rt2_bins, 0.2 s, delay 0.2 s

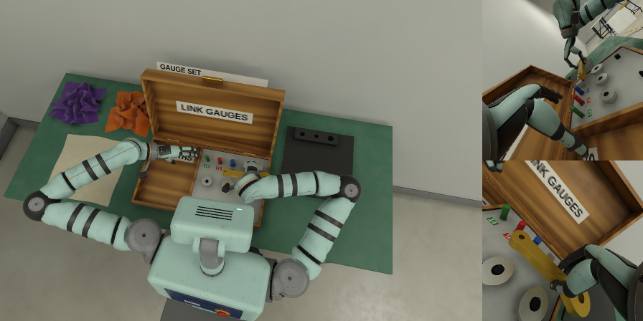R 414 -30 120, 0 0 -100, 100 7 0, 15, tips 12 25 104, 18 52 105, 3 53 105. L 416 221 133, 17 -34 -93, -43 82 -38, 81, tips 13 10 103, 18 -89 104, 3 -90 105. Base. Camera 96 -82 1107, 35 9 -93, 25 -97 0

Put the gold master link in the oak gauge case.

0 130 127 127 128 128 128 253 128 128 128 128 128 128 128 128 128 130 127 127 128 128 128 0 128 128 128 128 128 128 128 128 128 119 132 128
